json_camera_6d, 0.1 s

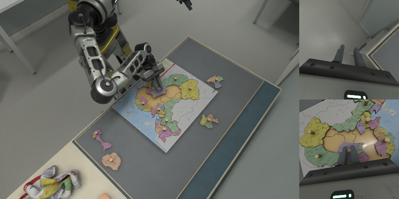R 48 -57 1038, 37 80 47, -77 55 -32, 12. L 240 -560 1240, 58 44 69, -6 86 -50, 30. Base. Camera 917, -1 -50 -86
{"right": {"position": [0.048, -0.057, 1.038], "rotation": [0.513, 0.249, -0.822, -0.773, 0.550, -0.316], "gripper": 0.012}, "left": {"position": [0.240, -0.560, 1.240], "rotation": [0.813, -0.253, -0.524, -0.056, 0.862, -0.503], "gripper": 0.030}, "base": [0.000, 0.000, 0.000]}

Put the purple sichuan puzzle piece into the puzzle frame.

{"right": {"position": [0.048, -0.057, 1.041], "rotation": [0.513, 0.248, -0.822, -0.773, 0.550, -0.316], "gripper": 0.000}, "left": {"position": [0.240, -0.560, 1.240], "rotation": [0.813, -0.253, -0.524, -0.056, 0.862, -0.503], "gripper": 0.030}, "base": [0.000, 0.000, 0.000]}
